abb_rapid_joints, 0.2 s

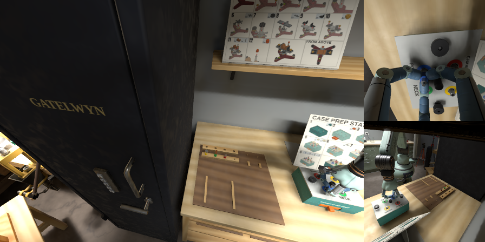R joints 39 39 88 5 49 -5, 435 -351 954, 0 0 -100, 80 -60 0, 10, tips 0 -14 131, 11 6 131, -11 6 131. Torso joints 305. Base. Camera 53 227 1567, 74 15 -65, 20 -98 0
MoveAbsJ [38.6,38.5,87.7,5.0,49.4,-5.2], vmax, fine, tool0;
g_MoveTo 9.6;
Set_thumb [0.0,-13.5,131.3];
Set_index [11.3,5.6,131.3];
Set_middle [-10.7,6.0,131.3];
Set_torso [305.2];
Set_base [0.0,0.0,0.0];

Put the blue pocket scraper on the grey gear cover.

MoveAbsJ [38.6,38.6,87.7,5.0,49.3,-5.2], vmax, fine, tool0;
g_MoveTo 10.1;
Set_thumb [0.0,-15.6,131.3];
Set_index [12.3,6.1,131.9];
Set_middle [-11.8,6.5,131.8];
